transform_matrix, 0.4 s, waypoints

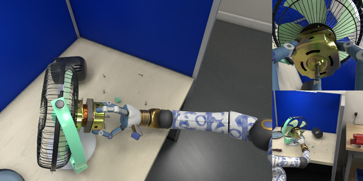R 164 662 163, -56 75 35, 74 26 62, 85, tips 0 -51 146, 42 25 147, -44 25 147. Camera -73 364 775, 51 31 -80, 48 -88 -3
matrix: -0.375 0.740 -0.558 0.164 -0.609 0.258 0.750 0.662 0.700 0.621 0.354 0.163; gripper: 0.085; thumb: 0.000 -0.051 0.146; index: 0.042 0.025 0.147; middle: -0.044 0.025 0.147

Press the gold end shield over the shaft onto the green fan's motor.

matrix: -0.379 0.729 -0.570 0.170 -0.605 0.271 0.749 0.653 0.700 0.629 0.338 0.159; gripper: 0.116; thumb: 0.000 -0.068 0.147; index: 0.058 0.034 0.147; middle: -0.059 0.034 0.147
